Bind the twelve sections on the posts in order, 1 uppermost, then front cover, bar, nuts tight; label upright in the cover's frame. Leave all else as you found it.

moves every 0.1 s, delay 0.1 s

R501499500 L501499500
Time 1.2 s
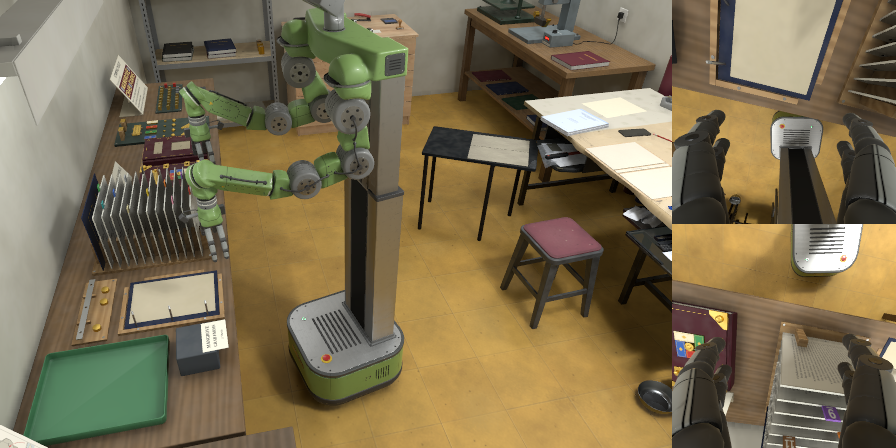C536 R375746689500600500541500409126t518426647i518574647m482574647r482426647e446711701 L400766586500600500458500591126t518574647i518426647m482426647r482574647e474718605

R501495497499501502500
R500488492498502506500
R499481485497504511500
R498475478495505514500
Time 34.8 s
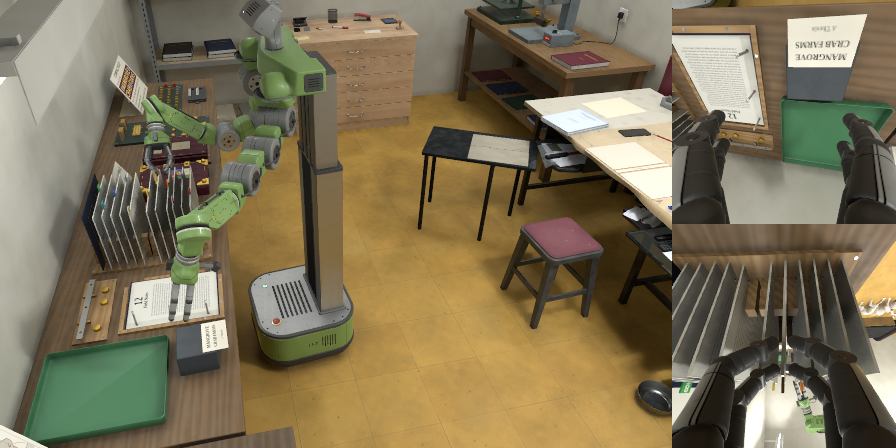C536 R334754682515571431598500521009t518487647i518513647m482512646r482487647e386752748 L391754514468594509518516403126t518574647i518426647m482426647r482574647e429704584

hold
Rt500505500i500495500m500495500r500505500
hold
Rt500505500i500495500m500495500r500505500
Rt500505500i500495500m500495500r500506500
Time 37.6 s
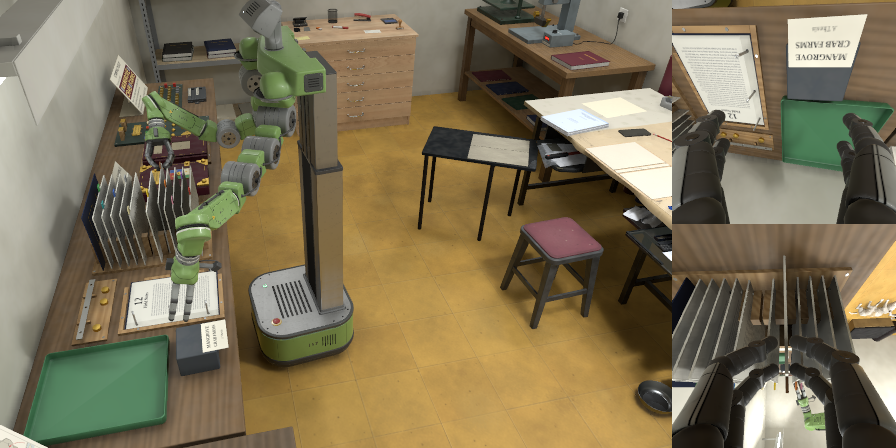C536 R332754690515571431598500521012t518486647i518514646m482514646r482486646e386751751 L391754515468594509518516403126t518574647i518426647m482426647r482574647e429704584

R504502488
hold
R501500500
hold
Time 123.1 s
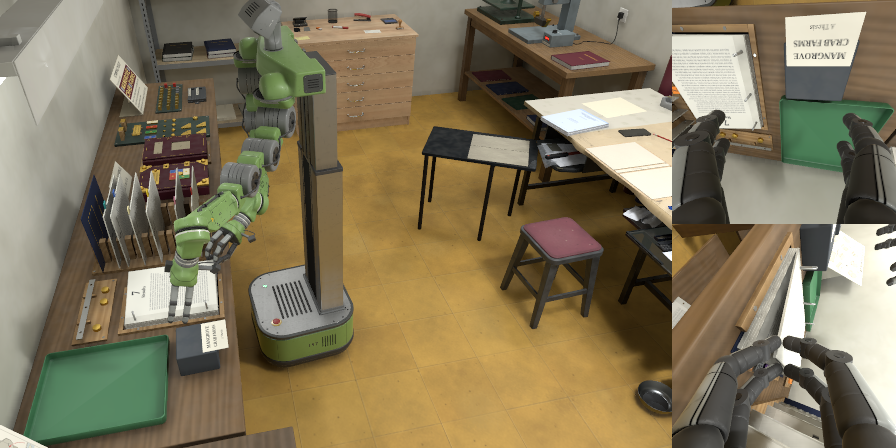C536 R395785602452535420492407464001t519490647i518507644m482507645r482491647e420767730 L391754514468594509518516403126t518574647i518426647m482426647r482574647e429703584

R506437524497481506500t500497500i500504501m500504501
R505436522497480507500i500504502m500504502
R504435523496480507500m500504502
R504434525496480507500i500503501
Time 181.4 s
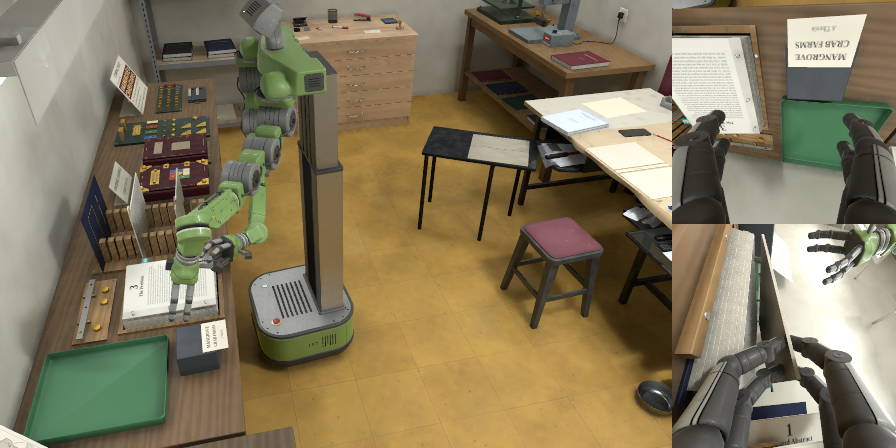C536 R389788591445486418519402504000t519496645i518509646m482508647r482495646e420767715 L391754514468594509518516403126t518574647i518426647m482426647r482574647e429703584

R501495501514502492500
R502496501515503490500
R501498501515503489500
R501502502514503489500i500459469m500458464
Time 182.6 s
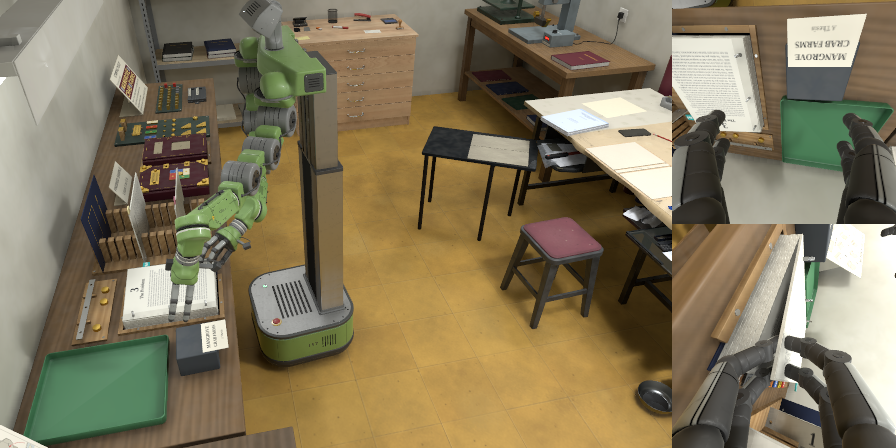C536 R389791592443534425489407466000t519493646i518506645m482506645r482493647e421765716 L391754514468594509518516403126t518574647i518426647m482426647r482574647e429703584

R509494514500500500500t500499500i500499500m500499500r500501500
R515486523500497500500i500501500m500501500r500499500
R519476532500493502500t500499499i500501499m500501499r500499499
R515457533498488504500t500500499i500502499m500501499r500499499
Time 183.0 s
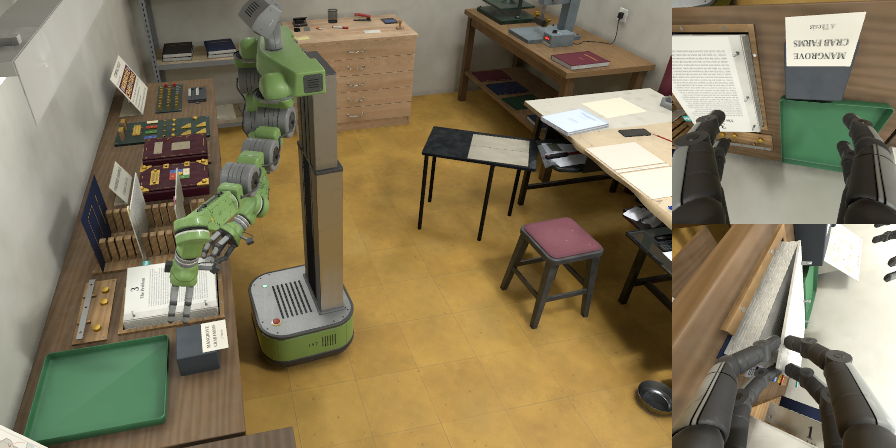C536 R394786599447534422491407465000t519491646i518507645m482507645r482491648e421768726 L391755514468594510518516403126t518574647i518426647m482426647r482574647e429703584

R509444528497483506500t500496500i500505500m500505500r500495499
R506437526497479507500t500496500i500505501m500505501
R505435525497478507500m500505501
R504433525497479508500t500498500i500502501m500503501
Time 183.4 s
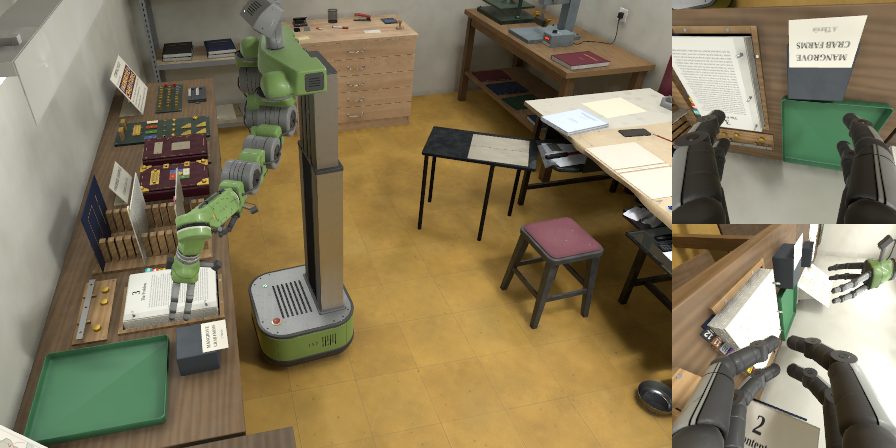C536 R398761610468527409508405469009t519487646i518512646m482512646r482486647e418769740 L391754515468594509518516403126t518574647i518426647m482426647r482574647e429703584

R502433527497479509500i500502501
R499433530497479510500
R494435533498480512500
R485438535499483516500
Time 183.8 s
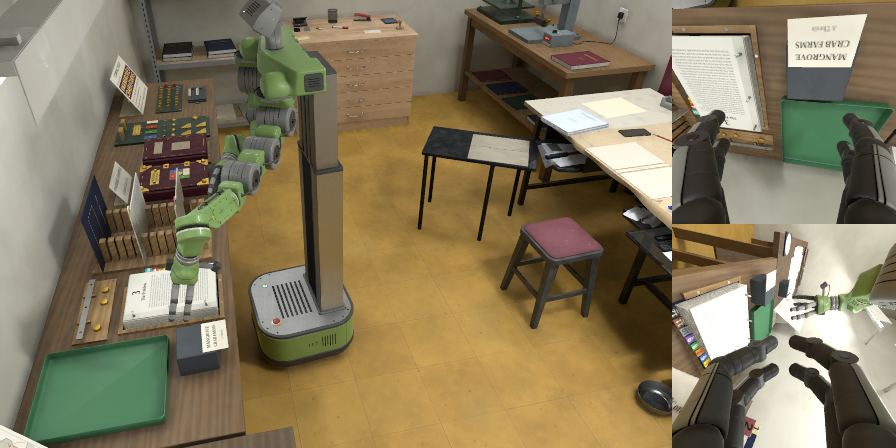C536 R399738620489522403526407476011t519486646i518514646m482513646r482486647e416767745 L391754514468594509518516403126t518574647i518426647m482426647r482574647e429703584

R477442536500485519500
R469447537501488522500
R462453539502491524500
R456460540502495526500
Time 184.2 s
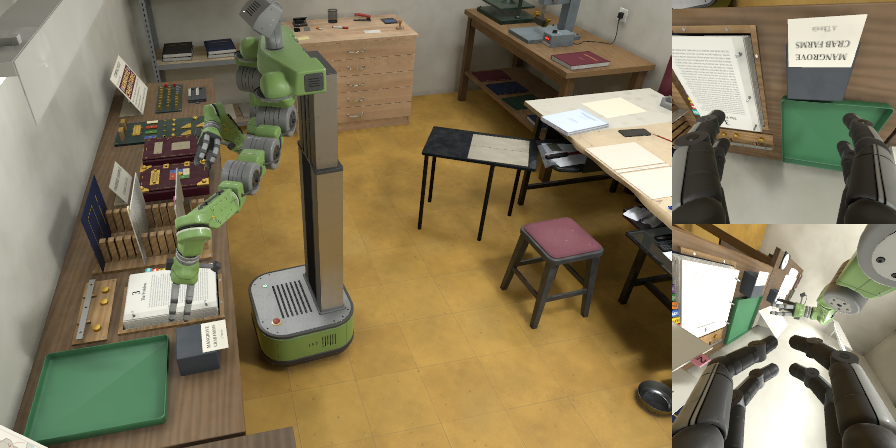C536 R389715635502522402556419483012t519486646i518514647m482513646r482486647e411761742 L391754514468594509518516403126t518574647i518426647m482426647r482574647e429703584

R451466540502497527500
R449472538502499527500
R448475538502500528500
R448477538502501528500
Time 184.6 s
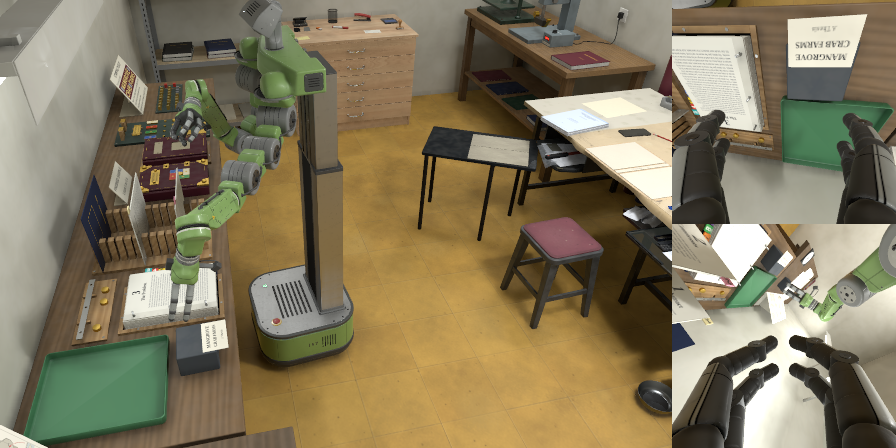C536 R369702650498525403582446484012t519486646i518514647m482513646r482486647e400753739 L391754515468594509518516403126t518574647i518426647m482426647r482574647e429703584

R448481539503500527500
R453492541506497526500
R459506543509494524500
R470526543513490519500
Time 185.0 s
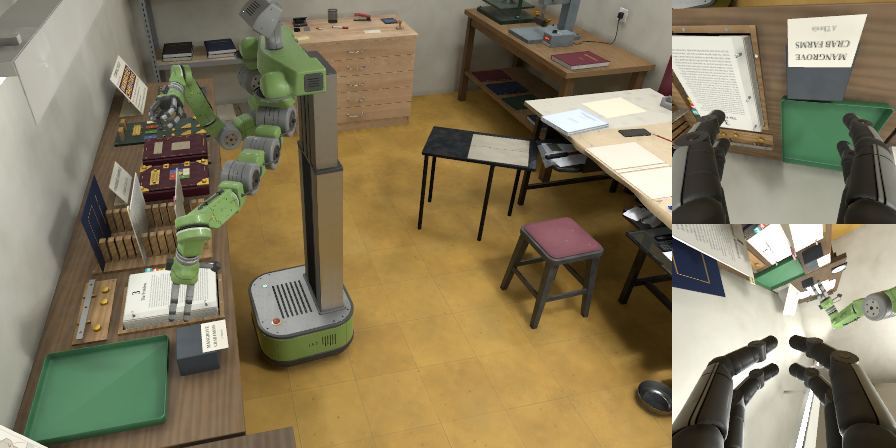C536 R349697667491529405597482485012t519486646i518514647m482513646r482486647e388747742 L391754514468594509518516403126t518574647i518426647m482426647r482574647e429703584

R482542541517487513500
R494554536519485508500
R502559531520485504500
R505563527521486502500
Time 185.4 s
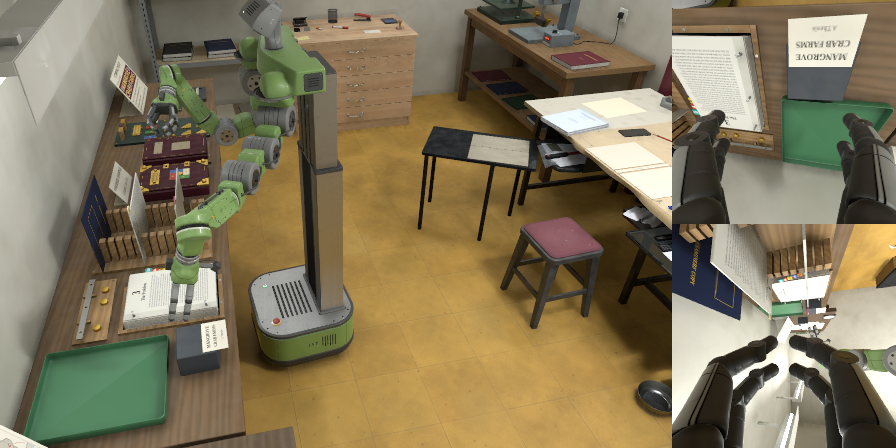C536 R343719684504553415600501505012t519486646i518514647m482513646r482486647e387747750 L391754515468594509518516403126t518574647i518426647m482426647r482574647e429703584

R506564523519487502500
R505562517514490501500
R504556510510493500500
R503545505
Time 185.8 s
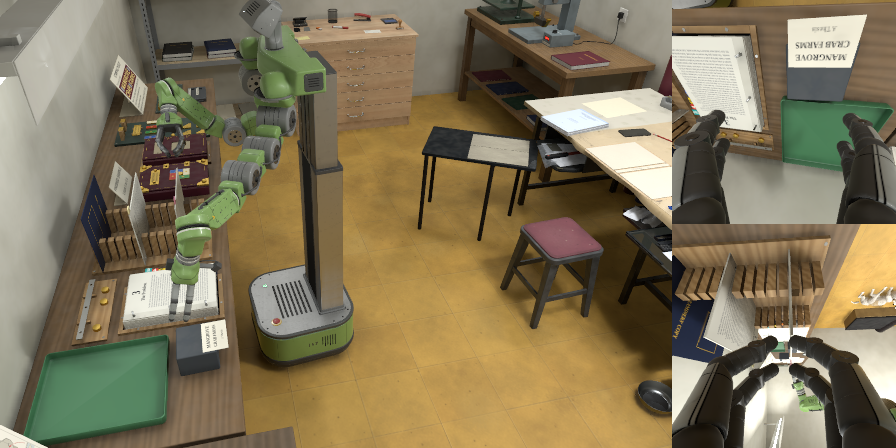C536 R345742691513568428598501519012t519486646i518514647m482513646r482486647e393748752 L391754515468594509518516403126t518574647i518426647m482426647r482574647e429703584

R502533501503499500500
R501517500
hold
hold
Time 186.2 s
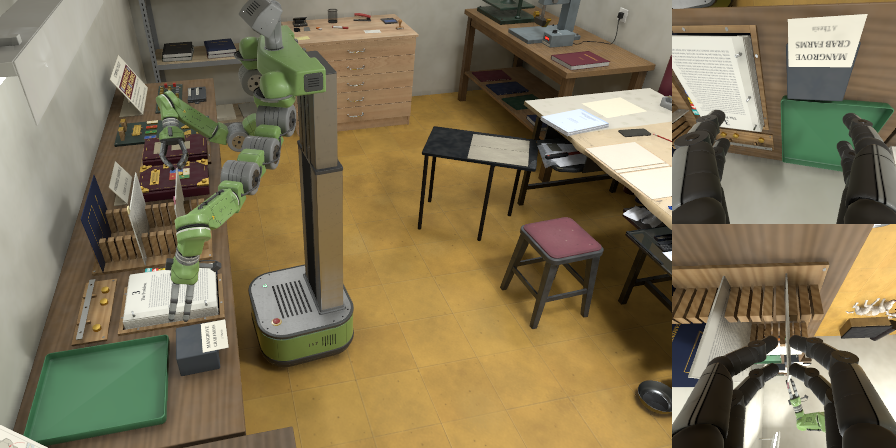C536 R346754691515571431598500521012t519486646i518514647m482513646r482486647e396755753 L391754515468594509518516403126t518574647i518426647m482426647r482574647e429703584

hold
R501500502
hold
R502500496
R506501486e500502495
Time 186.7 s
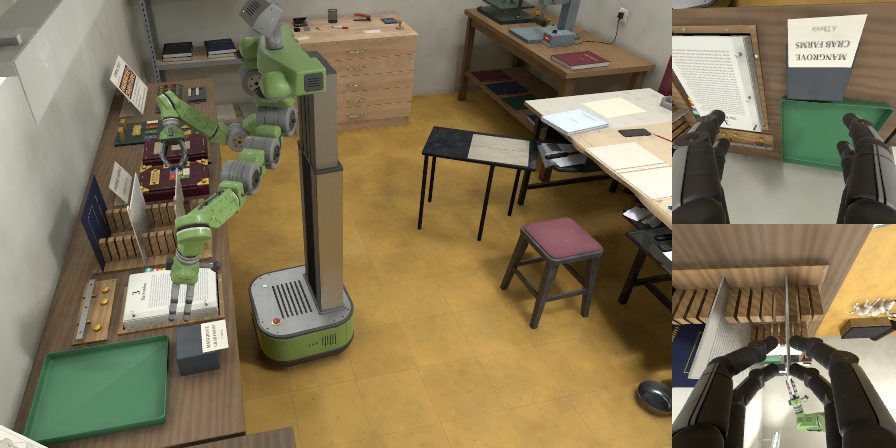C536 R346754691515571431598500521012t519486646i518514647m482513646r482486647e396755753 L391754515468594509518516403126t518574647i518426647m482426647r482574647e429703584

R509503478e502503493
R511503473
R511503474
R509502479
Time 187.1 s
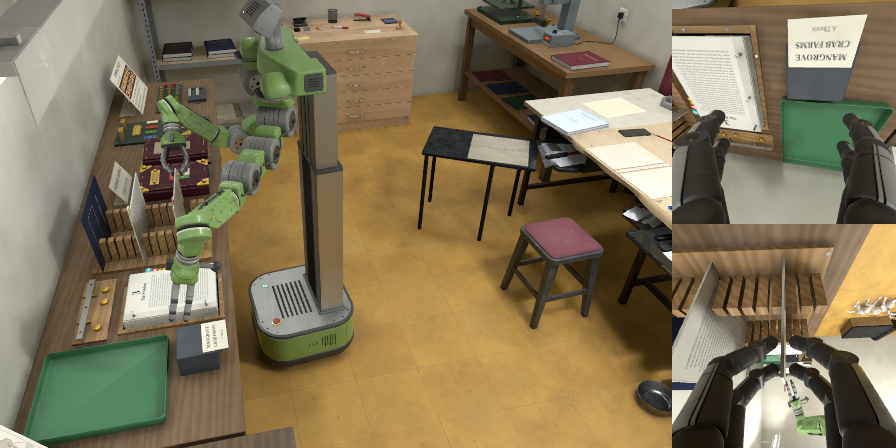C536 R350755680515571431598500521012t519486646i518514647m482513646r482486647e396757749 L391754514468594509518516403126t518574647i518426647m482426647r482574647e429703584

R506502487
R503500495
hold
hold
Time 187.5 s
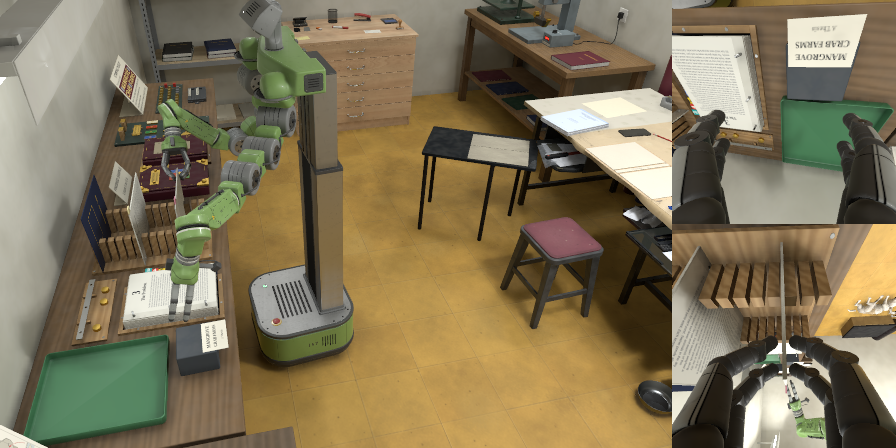C536 R351756676515571431598500521012t519486646i518514647m482513646r482486647e396758748 L391754514468594509518516403126t518574647i518426647m482426647r482574647e429703584

hold
hold
R501500501
hold
R501500501
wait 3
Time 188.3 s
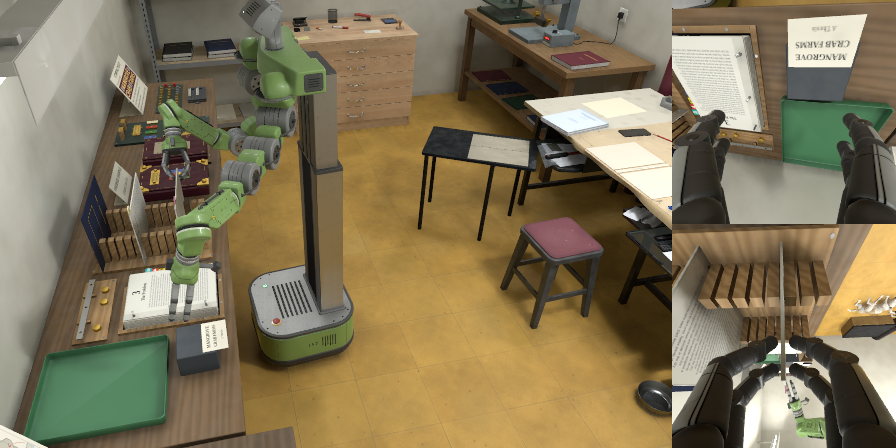C536 R351756676515571431598500521012t519486646i518514647m482513646r482486647e397758748 L391754515468594509518516403126t518574647i518426647m482426647r482574647e429703584

hold
Rt500501500i500499500m500499500r500502499
Rt500504500i500495500m500496500r500506499
Rr500505500
Rt500504500i500495500m500496500r500504500
Rt500504500i500495500m500496500r500504500
Rt500504500i500495500m500496500r500505500
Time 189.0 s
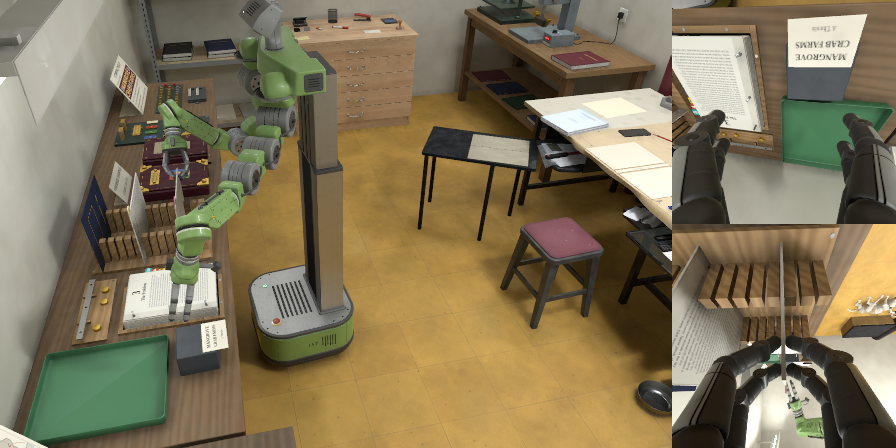C536 R351756676515571431598500521002t519491646i518509647m482509646r482491647e397758748 L391754515468594509518516403126t518574647i518426647m482426647r482574647e429703584

Rt500502499i500496498m500497499r500504499
Rt500514493i500478488m500480489r500520489
Rt500524485i500464475m500466477r500534476
Rt500529480i500459468m500460469r500540468
Rt500528481i500460469m500461470r500539470
Rm500461471
Rt500527482r500538471
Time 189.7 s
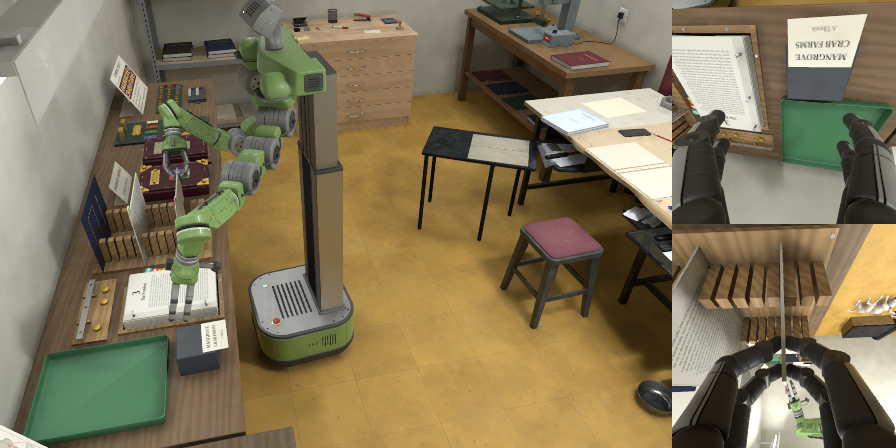C536 R351756676515571431598500521000t519494645i518507646m482507645r482494645e397758748 L391754514468594509518516403126t518574647i518426647m482426647r482574647e429703584

R501490499496500499500
R502479496492500498500
R503467493487500498500
R504459490484500497500
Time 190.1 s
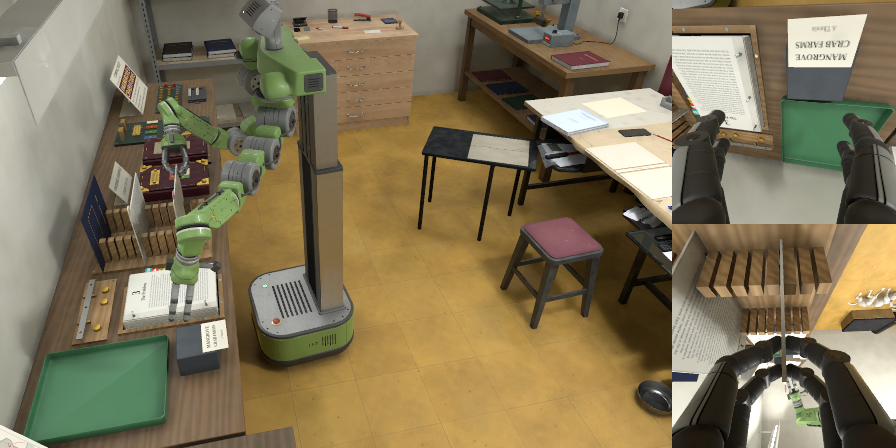C536 R352751674516566426598500521000t519494645i518507646m482507645r482494645e396758748 L391754514468594509518516403126t518574647i518426647m482426647r482574647e429703584

R504453489481500496500
R504451488480500495500
R504450487480500495500
R504450487480500496500
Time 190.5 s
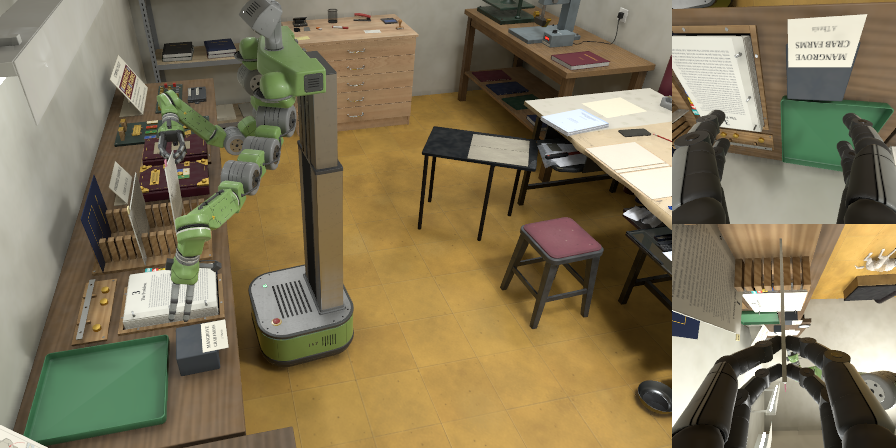C536 R353731668519544412598500521000t519494645i518507646m482507645r482494645e393756747 L391754515468594509518516403126t518574647i518426647m482426647r482574647e429703584

R504450487479500496500
R504450487479500496500
R504450487479500496500
R504451487479500495500
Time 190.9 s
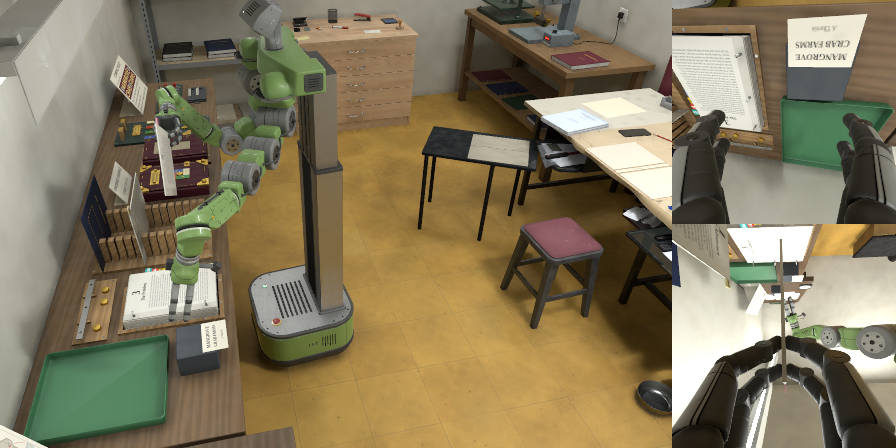C536 R354710662521518404598500521000t519494645i518507646m482507645r482494645e389755745 L391754514468594509518516403126t518574647i518426647m482426647r482574647e429703584

R504451487479500495500
R505450486479500495500
R507453484480501494500
R508457481482503491500
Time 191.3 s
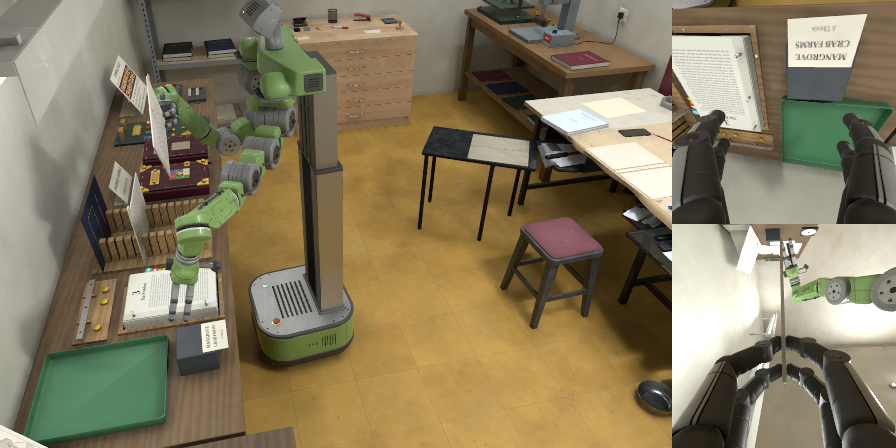C536 R356688655522489403598500522000t519494645i518507646m482507645r482494645e386754741 L391754514468594509518516403126t518574647i518426647m482426647r482574647e429703584

R511468478486504488500
R515480475490505484500
R516494474495506482500
R517504474500507481500
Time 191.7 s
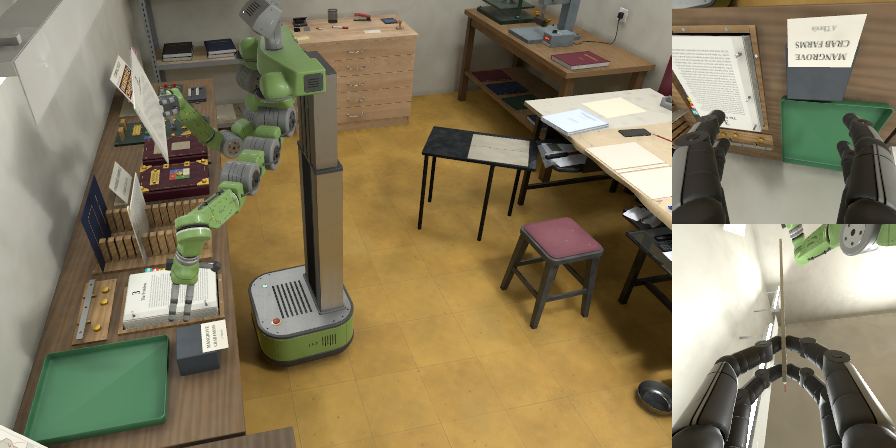C536 R361676643510469405597482516000t519494645i518507646m482507645r482494645e391755736 L391754514468594509518516403126t518574647i518426647m482426647r482574647e429703584

R517510475502506481500
R517511476503506481500
R516511476503506481500
R517511476503506481500
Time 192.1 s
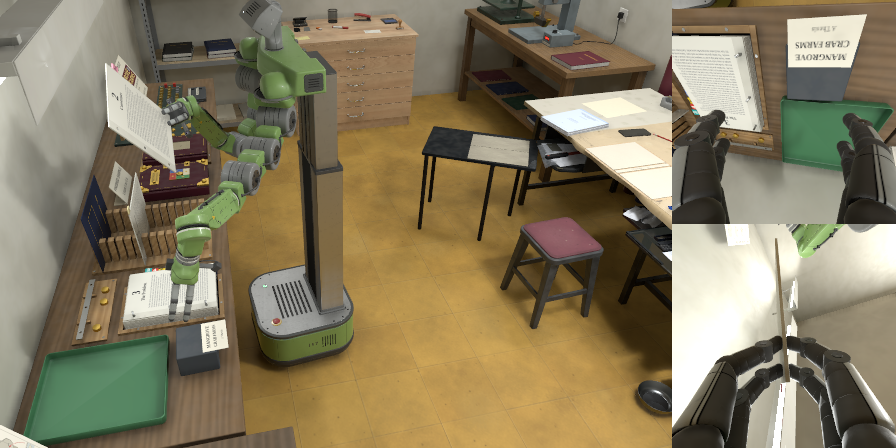C536 R366680633496473404591459508000t519494645i518507646m482507645r482494645e399755735 L391754514468594509518516403126t518574647i518426647m482426647r482574647e429703584

R517511476503506481500
R517510476503505482500
R516510476503505482500t500525484m500460469
R516511476503506482500
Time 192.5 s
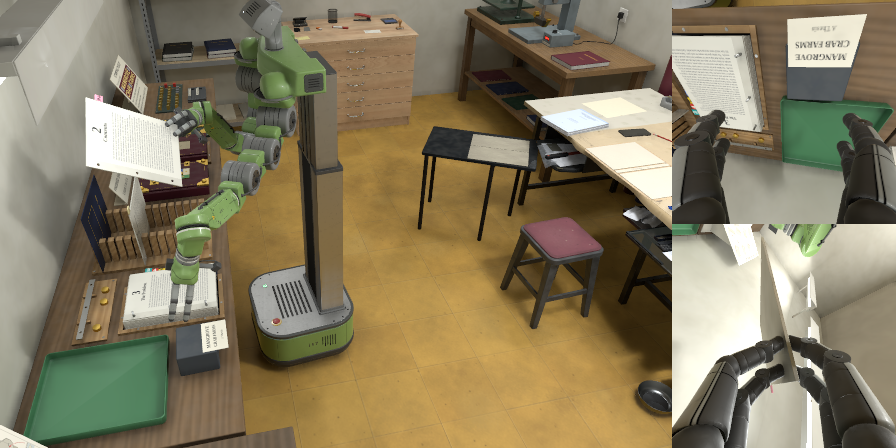C536 R372686621480482404574433497000t519495644i518508646m482508646r482494645e406752732 L391754514468594509518516403126t518574647i518426647m482426647r482574647e429703584

R517512475502506482500
R517516475501506482500
R516522475501506482500
R516528475501506482500
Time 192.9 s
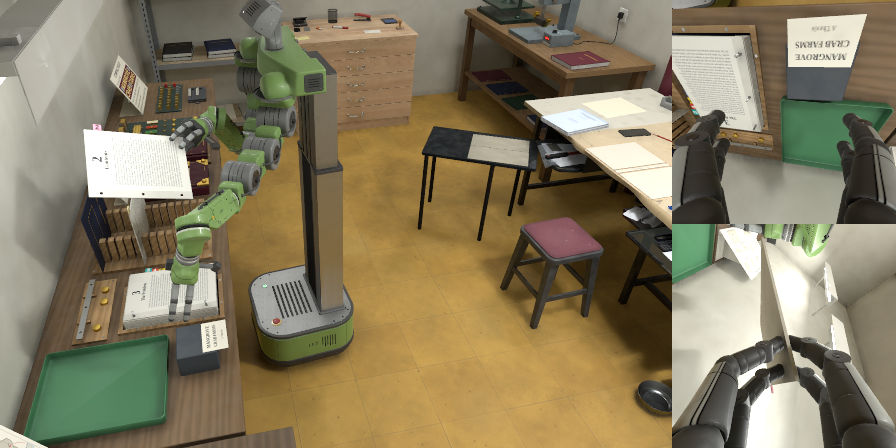C536 R379693609468492406554416489000t519495644i518508646m482508646r482494645e411749726 L391754514468594509518516403126t518574647i518426647m482426647r482574647e429703584

R516535476499506482500
R515543477498506483500
R513549481496505487500
R511551484495504490500
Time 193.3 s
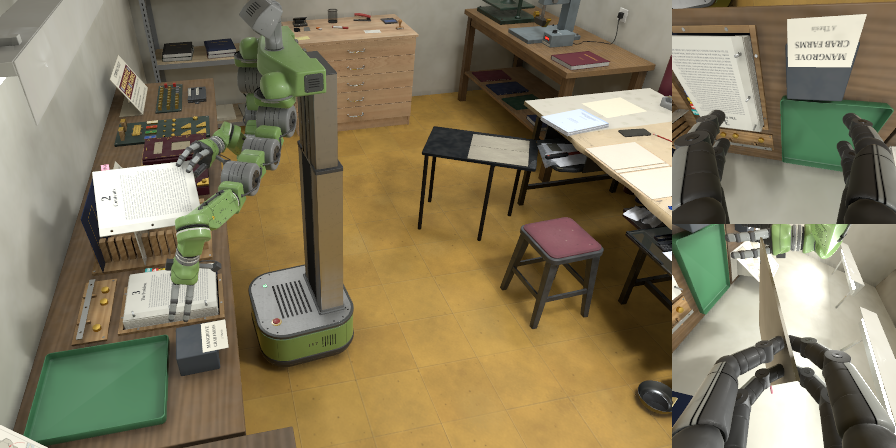C536 R384708600460499408533407487000t519495644i518508646m482508646r482494645e414750723 L391754514468594509518516403126t518574647i518426647m482426647r482574647e429703584

R509554488494504492500t500524485i500458467m500459467r500538472
R507554491494504494500
R505555494493503497500
R505555496492503498500
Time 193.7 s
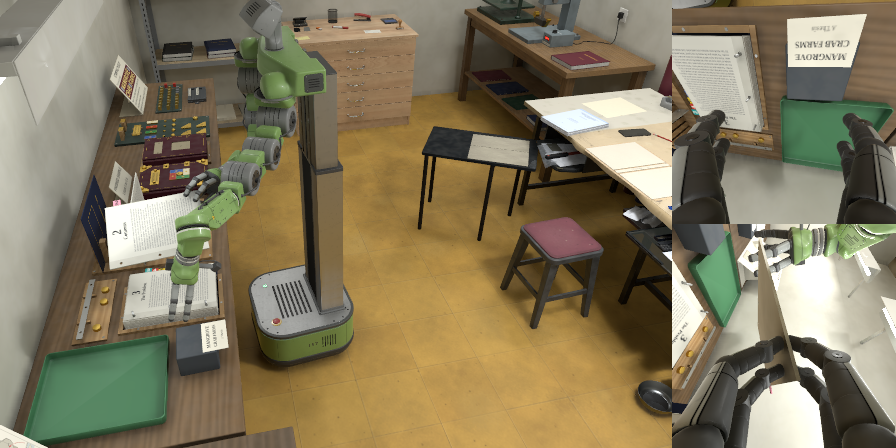C536 R387731594454497411522403492000t519495644i518508646m482508646r482494645e417758723 L391754514468594509518516403126t518574647i518426647m482426647r482574647e429703584

R503556497492503499500
R502555498492503500500
R502555499492503501500
R503556500492503502500
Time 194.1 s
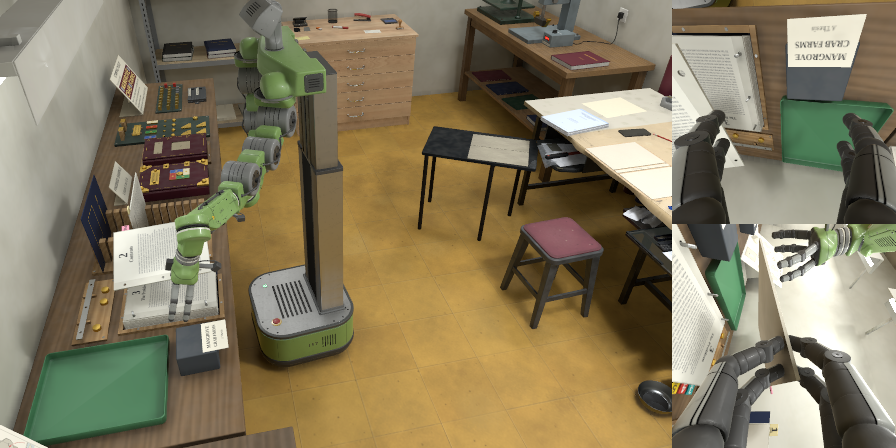C536 R388758592450488414520402502000t519495644i518508646m482508646r482494645e419769724 L391754514468594509518516403126t518574647i518426647m482426647r482574647e429703584

R503551500492502502500
R503546499493502501500
R502535500494501500500t499523486r500537473
R502526501496501500500
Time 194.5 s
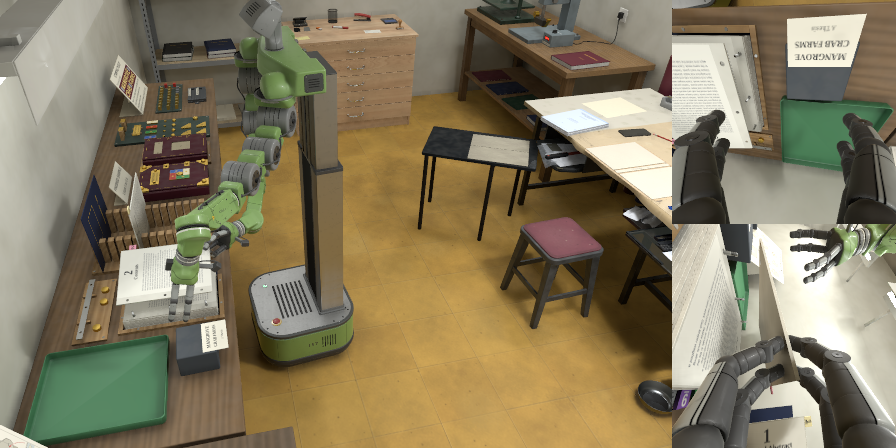C536 R388776592448480417521403510000t519495644i518508646m482508646r482494645e419769720 L391754514468594509518516403126t518574647i518426647m482426647r482574647e429703584

R501513501
R501504501
R501498502499500501500
hold
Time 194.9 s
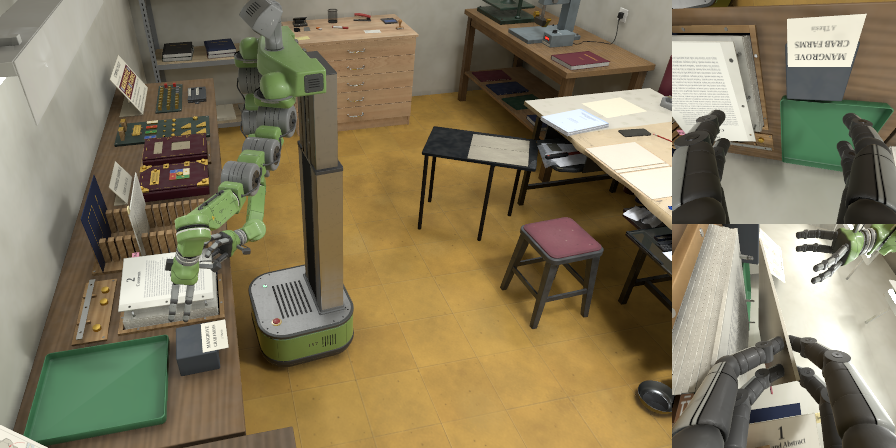C536 R389782592447479418521403512000t518495644i518508646m482508646r482494645e420768716 L391754514468594509518516403126t518574647i518426647m482426647r482574647e429703584

hold
Rt500523486i500458465m500459466
hold
hold
R500497502i500458466
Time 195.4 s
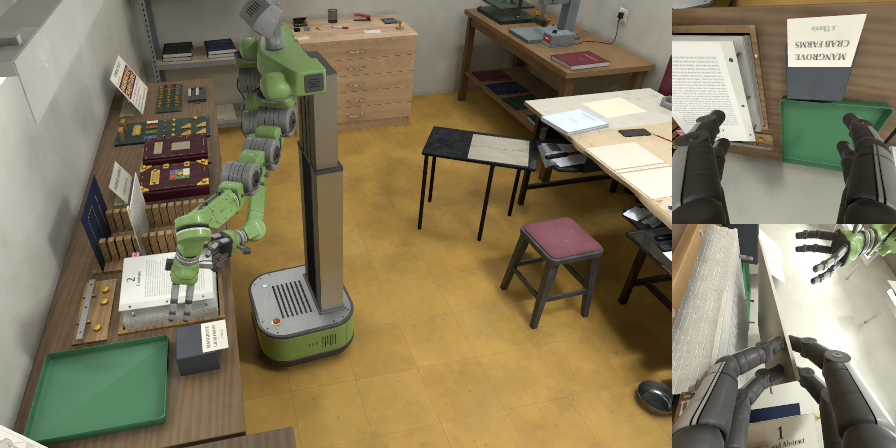C536 R389782592447479418521403512000t518495644i518507646m482508646r482494645e420768716 L391754514468594509518516403126t518574647i518426647m482426647r482574647e429703584

hold
hold
hold
R502503501
R503508500499499500500
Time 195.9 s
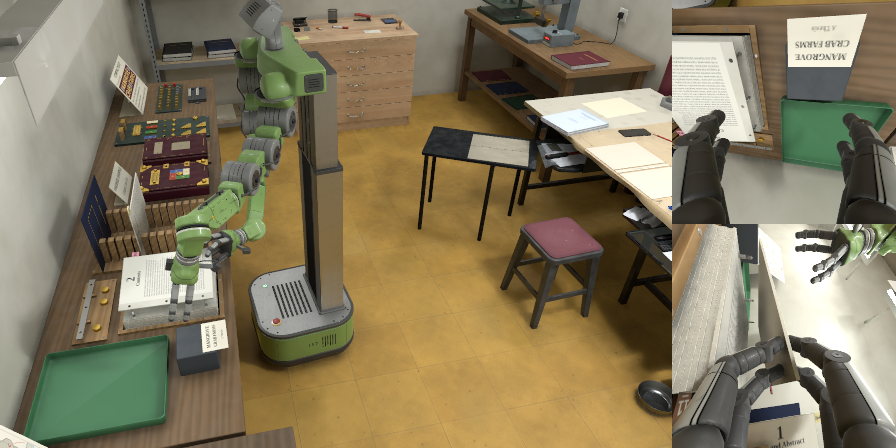C536 R389781592447478418521403512000t518495644i518507646m482508646r482494645e420767715 L391754514468594509518516403126t518574647i518426647m482426647r482574647e429703584

R503510501
R501512502500499500500
R500508501501500500500
R500507502503501499500t500523487m500458465r500537474
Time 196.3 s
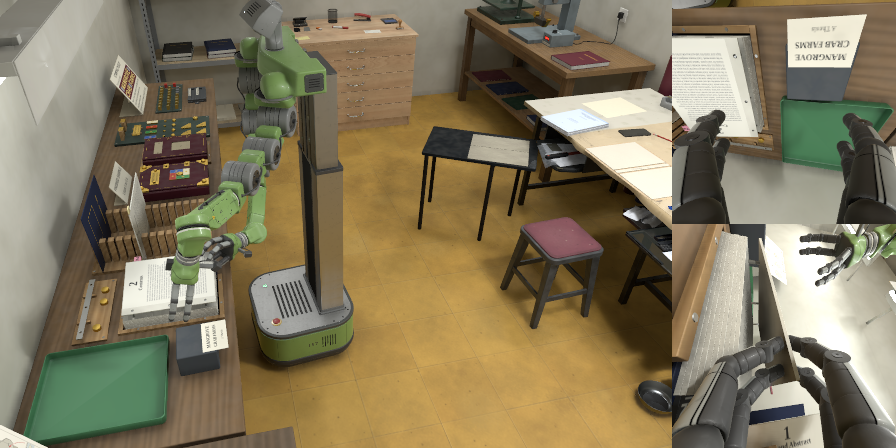C536 R389786591448479417520403512000t518495644i518508646m482508646r482494645e420766714 L391754514468594509518516403126t518574647i518426647m482426647r482574647e429703584

R499506502506501497500
R499503502510501496500
R499500502513502494500i500457465
R500497502514503492500
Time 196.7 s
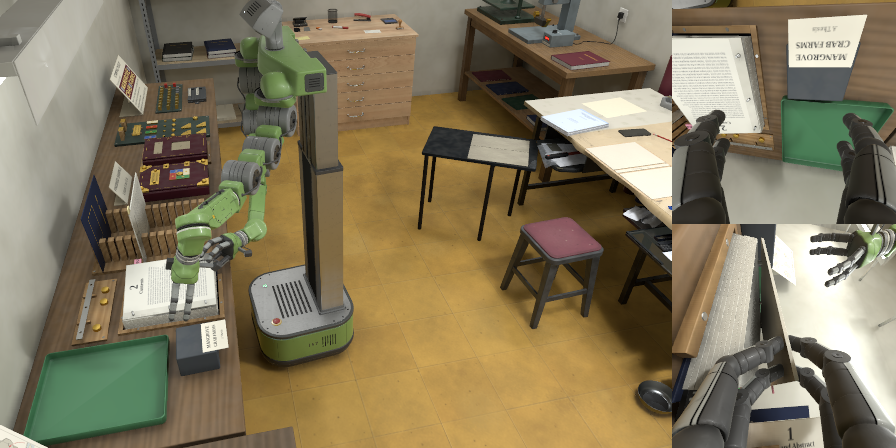C536 R389787591446489416516401503000t519494645i518507646m482507646r482494645e420768716 L391754515468594509518516403126t518574647i518426647m482426647r482574647e429703584

R501495502515503490500
R502497501515502489500
R502500501514502489500
R501503502512502490500t500525485i500460467m500460468r500538472
